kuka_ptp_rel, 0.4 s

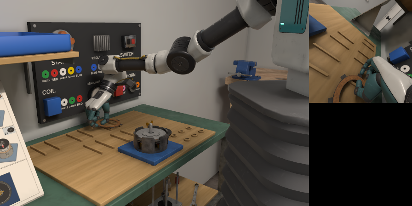R joints 38 40 40 69 -77 -80, 486 -508 23, 2 3 -100, 71 70 3, 8, tips 18 30 107, 19 61 108, 7 44 66, -10 40 60, -20 38 57. Torso joints 436. Base. Camera 397 515 405, -12 -95 -27, -99 12 1

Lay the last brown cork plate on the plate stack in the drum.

PTP_REL {A1 -2.68, A2 1.38, A3 6.45, A4 1.26, A5 -1.32, A6 4.32}
GRIP(0.0)
SET_little({little_x -0.1, little_y -1.9, little_z 1.8})
